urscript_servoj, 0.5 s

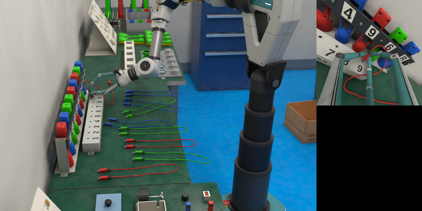R joints 59 74 -121 101 -30 -62 -139, 545 -540 69, 80 -43 -42, -40 -90 15, 6, tips 0 -14 199, 7 4 197, -6 4 198. Torso joints 451. Base. Camera 1041 1111 863, -41 -79 -45, -89 46 0
servoj([1.0316, 1.2996, -2.1089, 1.7647, -0.5176, -1.0745, -2.4185])
rq_move(246)
set_thumb([0.000, -0.014, 0.199])
set_index([0.007, 0.004, 0.197])
set_middle([-0.006, 0.004, 0.198])
set_torso([0.451])
set_base([0.000, 0.000, 0.0000])

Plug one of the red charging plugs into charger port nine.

servoj([1.0594, 1.3398, -2.1067, 1.8281, -0.4268, -1.0125, -2.5080])
rq_move(220)
set_thumb([0.000, 0.012, 0.189])
set_index([-0.018, -0.011, 0.184])
set_middle([0.019, -0.011, 0.184])
set_base([0.000, 0.000, -0.0002])
